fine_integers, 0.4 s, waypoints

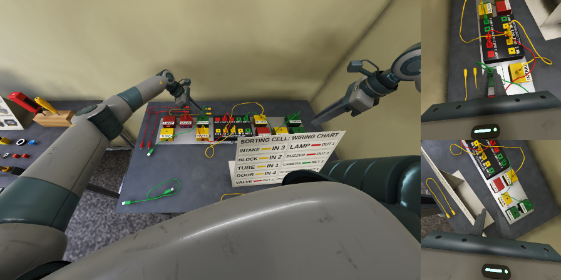R 318 -537 1095, 20 14 -97, 55 -84 -1, 28. L 677 -157 910, -19 -55 -81, -95 32 0, 13. Base. Head -19 58. Camera 120 -26 1521, 49 -17 -85, -33 -95 0
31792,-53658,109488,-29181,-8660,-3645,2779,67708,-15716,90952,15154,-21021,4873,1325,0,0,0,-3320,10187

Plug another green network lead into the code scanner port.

31796,-53663,109481,-29179,-8657,-3649,2779,67731,-15707,90831,15158,-21051,4879,0,-4,-14,3,-3320,10187
